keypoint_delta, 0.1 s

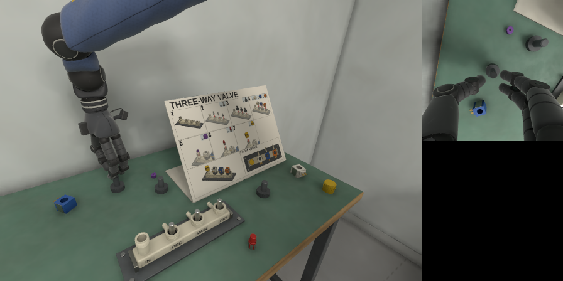R -286 359 523, 4 100 -3, 79 -5 -61, 28, tips 0 -26 177, 15 24 178, -15 25 178. Base. Camera 439, 1 45 89, 100 -2 0

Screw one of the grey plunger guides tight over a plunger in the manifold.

R501514503507500494492501506t500505500i500495500m500495500 B500500500
